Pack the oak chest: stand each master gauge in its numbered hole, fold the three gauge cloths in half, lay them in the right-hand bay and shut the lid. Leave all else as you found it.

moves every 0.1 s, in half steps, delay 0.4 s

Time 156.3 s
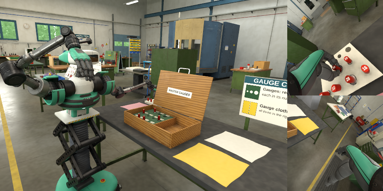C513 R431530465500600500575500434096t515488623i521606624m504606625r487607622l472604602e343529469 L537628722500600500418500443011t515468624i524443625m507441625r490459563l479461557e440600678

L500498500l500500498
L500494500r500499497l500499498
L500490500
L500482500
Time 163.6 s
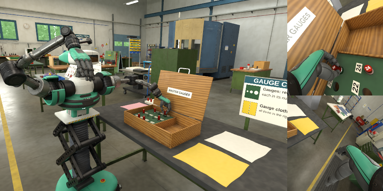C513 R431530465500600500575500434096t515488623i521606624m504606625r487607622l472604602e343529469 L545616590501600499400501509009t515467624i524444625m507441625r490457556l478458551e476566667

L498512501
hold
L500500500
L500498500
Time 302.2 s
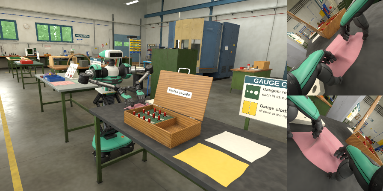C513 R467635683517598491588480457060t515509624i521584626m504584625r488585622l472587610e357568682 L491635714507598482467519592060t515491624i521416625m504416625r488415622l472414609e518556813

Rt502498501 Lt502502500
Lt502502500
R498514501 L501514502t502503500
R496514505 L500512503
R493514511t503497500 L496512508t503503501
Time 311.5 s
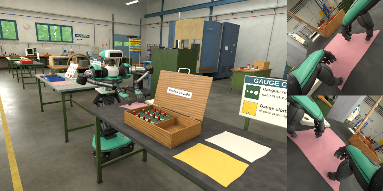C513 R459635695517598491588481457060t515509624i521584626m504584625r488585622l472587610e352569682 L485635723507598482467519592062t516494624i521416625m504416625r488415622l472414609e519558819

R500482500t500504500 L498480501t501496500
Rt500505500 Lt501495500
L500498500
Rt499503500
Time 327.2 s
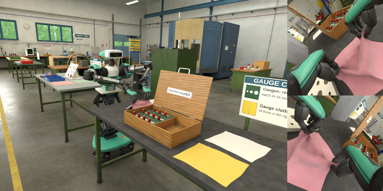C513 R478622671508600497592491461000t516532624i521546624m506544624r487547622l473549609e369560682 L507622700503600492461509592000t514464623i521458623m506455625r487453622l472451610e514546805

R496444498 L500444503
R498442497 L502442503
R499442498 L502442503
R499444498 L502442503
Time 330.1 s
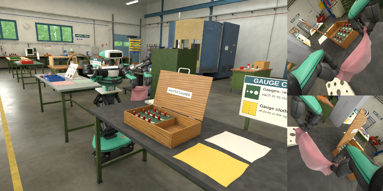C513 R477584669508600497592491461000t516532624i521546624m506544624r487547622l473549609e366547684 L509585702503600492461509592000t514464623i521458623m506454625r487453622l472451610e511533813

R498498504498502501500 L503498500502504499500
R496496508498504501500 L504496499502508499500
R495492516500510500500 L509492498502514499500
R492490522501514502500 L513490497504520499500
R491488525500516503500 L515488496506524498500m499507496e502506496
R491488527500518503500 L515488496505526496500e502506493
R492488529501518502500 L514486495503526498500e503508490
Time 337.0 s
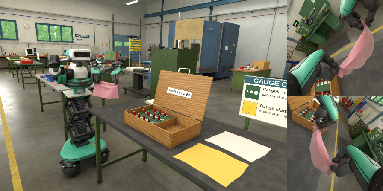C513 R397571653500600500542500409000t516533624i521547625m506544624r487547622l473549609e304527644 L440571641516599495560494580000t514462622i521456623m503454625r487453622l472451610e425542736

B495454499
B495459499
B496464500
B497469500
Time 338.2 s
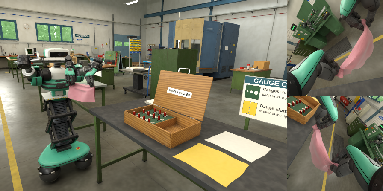C513 R352571623500600500541500409000t516533624i521547625m506544624r487547622l473549609e261527617 L394571611516599495560494580000t514462622i521456623m503454625r487453622l472451610e383542709

L497504490502500499500 B522475502
B527470503
B531465503
B534462503
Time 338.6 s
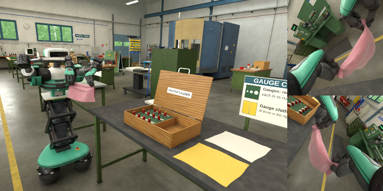C513 R351571621500600499542499409000t516533624i521547625m506544624r487547622l473549609e260527614 L394571609516599495560494580000t514462622i521456623m503454625r487453622l472451610e382542706

B536459503
B538457504
R499500498 B539456504
B540456504
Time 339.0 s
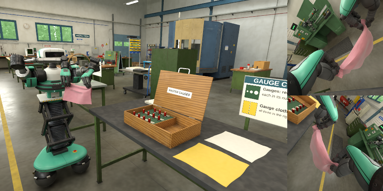C513 R349571605500600500542500409000t516533624i521547625m506544624r487547622l473549609e259527598 L392571594517599495560494580000t514462622i521456623m503454625r487453622l472451610e380542691

B539457503
B537459503
B534462503
B531465503
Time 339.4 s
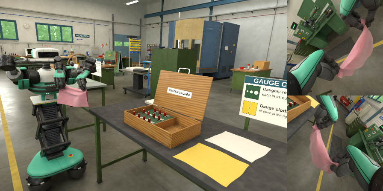C513 R347571583500600500543500410000t516533624i521547625m506544624r487547622l473549609e256527575 L390571572517599496559494581000t514462622i521456623m503454625r487453622l472451610e377542669

B527469503
B523474502
B518480502
B513486501
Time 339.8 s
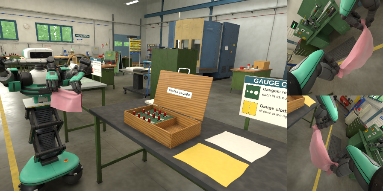C513 R345571563500600500544500410000t516533624i521547625m506544624r487547622l473549609e254527553 L388572552517599496558493581000t514462622i521456623m503454625r487453622l472451610e374542648

B507493501
hold
B502499501
B504498503
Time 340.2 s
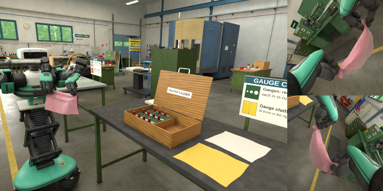C513 R343571548500600500545500410000t516533624i521547625m506544624r487547622l473549609e253527538 L386571537517599496557493582000t514462622i521456623m503454625r487453622l472451610e372542634

B508497505
B511496507
B514494509
B516493511
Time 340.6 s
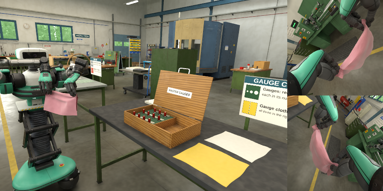C513 R343571545500600500545500411000t516533624i521547625m506544624r487547622l473549609e253527535 L386571534517599496557493582000t514462622i521456623m503454625r487453622l472451610e372542631

B518493513
B521493514
B523492516
B526490517
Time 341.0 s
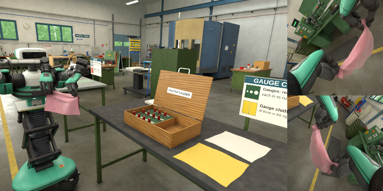C513 R347571542500600500546500411000t516533624i521547625m506544624r487547622l473549609e256527531 L390571533517599496556494583000t514462622i521456623m503454625r487453622l472451610e373542629

B528489518
B530489520
B532489521
B534488523
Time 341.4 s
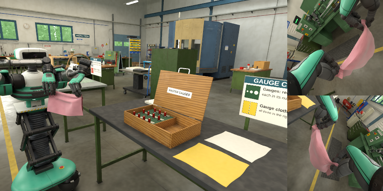C513 R352571538500600500549500413000t516532624i521547625m506544624r487547622l473549609e264527523 L396571530517599497553494585000t514462622i521456623m503454625r487453622l472451610e377542626

B536487523
B537486525
Lt504479491 B538486525
B539486526
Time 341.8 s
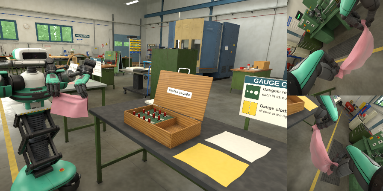C513 R363571531500600500555500416000t516532624i521547625m506544624r487547622l473549609e275527511 L407571525517599498548494588000t514462622i521456623m503454625r487453622l472451610e382542620

B540485527
B542485528
B542485528
B543485528
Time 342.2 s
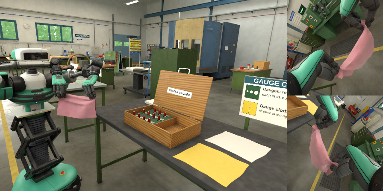C513 R377571523500600500560500420000t516532624i521547625m507544624r487547622l473549609e290527497 L421571521517599499541494591000t514462622i521456623m503454625r487453622l472451610e389542614

B543484529
B543484529
B543484529
B543485528
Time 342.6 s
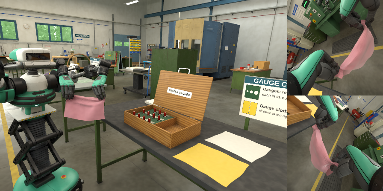C513 R392571516500600500566500425000t516532624i521547625m507544624r487547622l473549609e307527484 L436571517517599500534494594000t514462622i521456623m503454625r487453622l472451610e397542607

B543485528
B541485527
B541485527
B540486527
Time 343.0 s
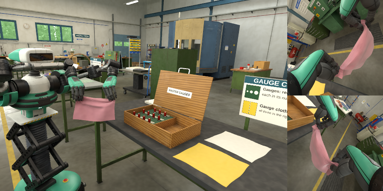C513 R409571510500600500572500431000t516533624i521547625m507545625r487547622l473549609e327527471 L453571515517599502526494596000t514462622i521456623m503454625r487453622l472451610e406542601

B539486526
B537486525
B536486524
B535487523
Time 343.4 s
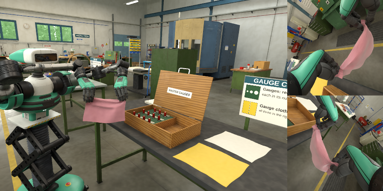C513 R426571505500600500577500437000t516533624i521547625m507545625r487547622l473549609e347527460 L469571513517599503519494598000t514462622i521456623m503454625r487453622l472451610e416542596

B533488522
B531489521
B529490519
B527490518
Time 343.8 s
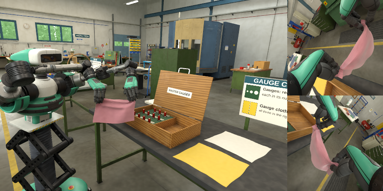C513 R439571503500600500581500442000t516533624i521547625m507545625r487547622l473549609e366527451 L482571513516599504513494599000t514462622i521456623m503454625r487453622l472451610e425542592

B524491516
B522492515
B520493513
B517493512
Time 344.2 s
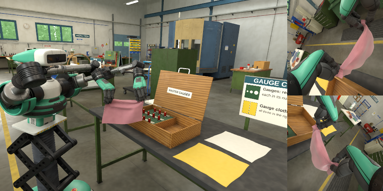C513 R454571500500600500585500447000t516533624i521547625m507545625r487547622l473549609e382527445 L496571514516599505506494600000t514461622i521456623m503454625r487453622l472451610e432542589

B514494510
B512495508
B509497506
B506498504
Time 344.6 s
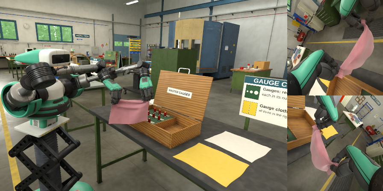C513 R463571500500600500587500451000t516533624i521547625m507545625r487547622l473549609e394527441 L505571515516599506501494600000t514461622i522456623m503454625r487453622l472451610e438542587

B503499502
hold
hold
hold
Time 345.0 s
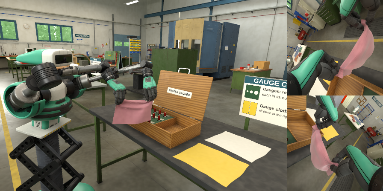C513 R468571499500600500588500453000t516533624i521547625m507545625r487547622l473549609e400527439 L510571516516599507499494600000t514461622i522456624m503454625r487453622l472451610e441542586

hold
hold
hold
hold
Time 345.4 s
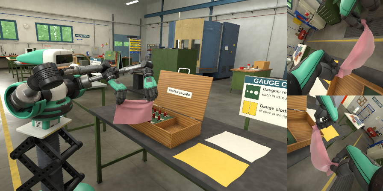C513 R469571500500600500589500454000t516533624i521547625m507545625r487547622l473549609e401527439 L510571516516599507499494600000t514461622i522456624m503454625r487453622l472451610e441542586

hold
hold
hold
B502499501
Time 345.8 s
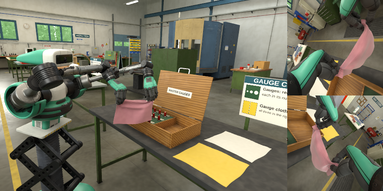C513 R469571500500600500589500454000t516533624i521547625m507545625r487547622l473549609e401527439 L510571516516599507499494600000t514461622i522456624m503454625r487453622l472451610e441542586

B506498504
B511496507
B515494509
B520492511
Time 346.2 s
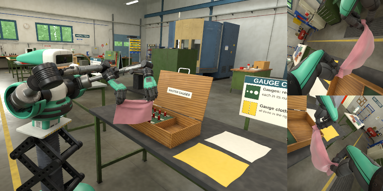C513 R469571500500600500589500454000t516533624i521547625m507545625r487547622l473549609e401527439 L510571516516599507499494600000t514461622i522456624m503454625r487453622l472451610e441542586

B524491514
B527490516
B530488518
B533487519
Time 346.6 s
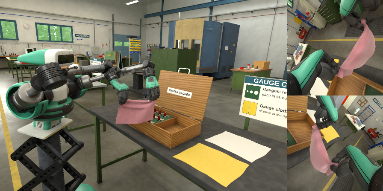C513 R473571500500600500589500455000t516533624i521547625m507545625r487547622l473549609e406527438 L513571517516599507497494600000t514461622i522456624m503454625r487453622l472451610e444542586

B536486521
B538486522
B540485524
B541485524
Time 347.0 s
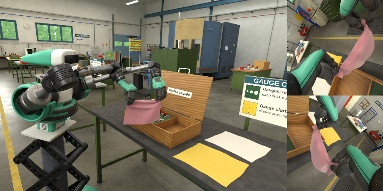C513 R483571499500600500591500459000t516533624i521547625m507545625r487547622l473549609e420527434 L523571518515599507493494600000t514461622i522456624m503454625r487453622l472451610e451542583

B541485524
B541485524
B540485524
B539485523
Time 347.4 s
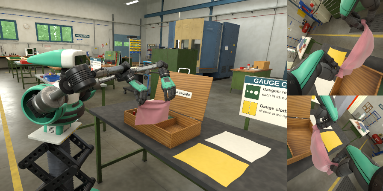C513 R501571498500600500594500466000t516533624i521547625m507545625r487547622l473549609e439527430 L539571520515599509486494599000t514461622i522456624m503454625r487453622l472451610e461542581

B537486522
B536487521
B533488520
B530489518
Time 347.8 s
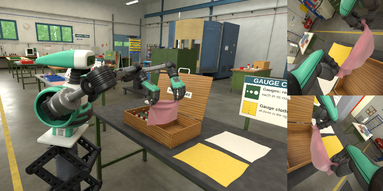C513 R518571499500600500596500472000t516533624i521547625m507545625r487547622l473549609e461527427 L554571524514599510479494598000t514461622i522456624m503454625r487453622l472451610e472542579

B526490516
B523491513
B519492511
B515494509
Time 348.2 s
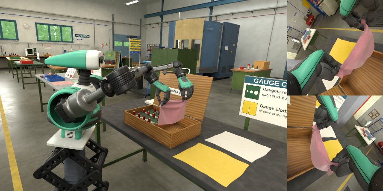C513 R530571501500600500597500477000t516533624i521547625m507545625r487547622l473549609e480527425 L566571527514599510474494596000t514461622i522456624m503454625r487453622l472451610e482542578

B510496506
B505498503
hold
hold
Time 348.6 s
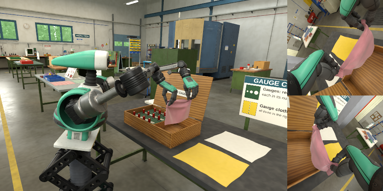C513 R541571502500600500598500481000t516533624i521547625m507545625r487547622l473549609e492527425 L575571530513599511470494595000t514461622i522456624m503454625r487453622l472451610e488542578

hold
hold
hold
hold
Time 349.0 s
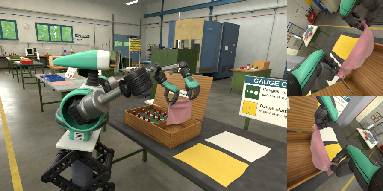C513 R542571503500600500598500482000t516533624i521547625m507545625r487547622l473549609e496527425 L577571531513599511469494595000t514461622i522456624m503454625r487453622l472451610e490542577

hold
hold
hold
hold
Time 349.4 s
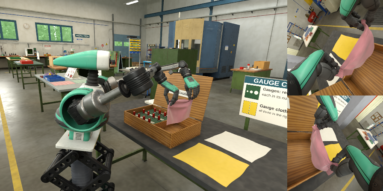C513 R542571503500600500598500482000t516533624i521547625m507545625r487547622l473549609e496527425 L577571531513599511469494595000t514461622i522456624m503454625r487453622l472451610e490542577

R500500500 L500500500
hold
hold
hold
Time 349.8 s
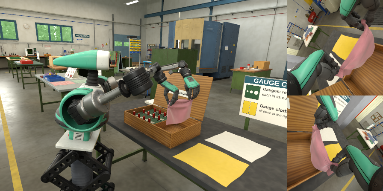C513 R542571503500600500598500482000t516533624i521547625m507545625r487547622l473549609e496527425 L576571531513599511469494595000t514461622i522456624m503454625r487453622l472451610e490542577

hold
hold
R501500504 L502500506
R506504511 L504504512
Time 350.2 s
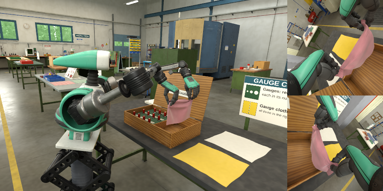C513 R542571503500600500598500482000t516533624i521547625m507545625r487547622l473549609e496527425 L576571531513599511469494595000t514461622i522456624m503454625r487453622l472451610e490542578

R513508520 L510508523
R517510528 L515510532
R519512534 L517512538
R521514534 L515514539
R520518532 L515518536
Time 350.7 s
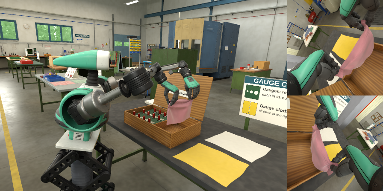C513 R543572504500600500598500482000t516533624i521547625m507545625r487547622l473549609e496527426 L577572532513599511469494595000t514461622i522456624m503454625r487453622l472451610e490542578

R518524529 L515522532
R513532520 L510532520
R509540508 L507540509
R503544500 L504544502
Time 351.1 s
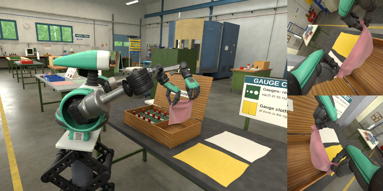C513 R547574510500600499598500482000t516533624i521547625m507545625r487547622l473549609e498528433 L580574539513599511469494595000t514461622i522456624m503454625r487453622l472451610e491544577

R502544499 L502542499
R502542496501500502500 L500544497e497512512
R502544496 L502542496
R501544494 L504542495
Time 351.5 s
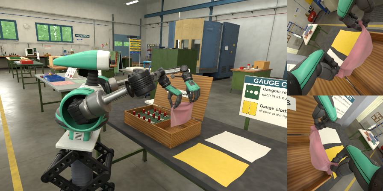C513 R550580514500600499598500482000t516533624i521547625m507545625r487547622l473549609e500531437 L582581544513599511469494595000t514461622i522456624m503454625r487453622l472451610e492548578

R502542493 L504544492
R504542492 L502542493
R502540493 L502538493
R501528494 L502528496
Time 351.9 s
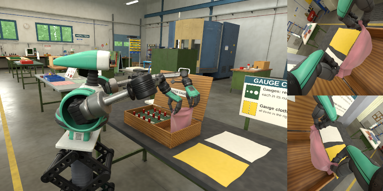C513 R551588514499600500598501482000t516533624i521547625m507545625r487547622l473549609e502535436 L582589543513599511469493595000t514461622i522456624m503454625r487453622l472451610e492551580

R500518497 L502518496
R499508498 L502508499
L500502500
hold
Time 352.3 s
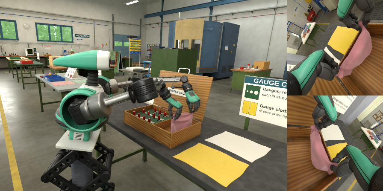C513 R551597513499600500598501482000t516533624i521547625m507545625r487547622l473549609e503538436 L583597542513599511469494595000t514461622i522456624m503454625r487453622l472451610e492555580

R500498500
hold
hold
hold
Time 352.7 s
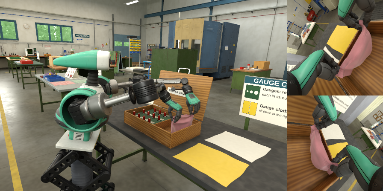C513 R551601512499600500598501482000t516533624i521547625m507545625r487547622l473549609e503539435 L584601541513599511469494595000t514461622i522456624m503454625r487453622l472451610e492556580

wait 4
R498504501 L498504501
R497510502 L497510502
R494518505 L494520505
R489524509 L490524510
R484526515499500498500 L485526514499500498500
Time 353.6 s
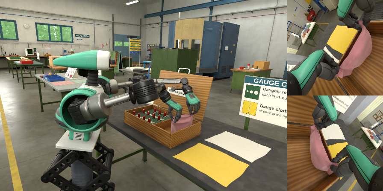C513 R551601512499600500598501482000t516533624i521547625m507545625r487547622l473549609e503539435 L584601542513599511469494595000t514461622i522456624m503454625r487453622l472451610e492556580

R479524519 L482522519
R476520521499500498500 L477520523499500498500
R477520523499500498500 L477518523499500498500e477502536
R477520523498500497500 L477520523498500497500e477500536
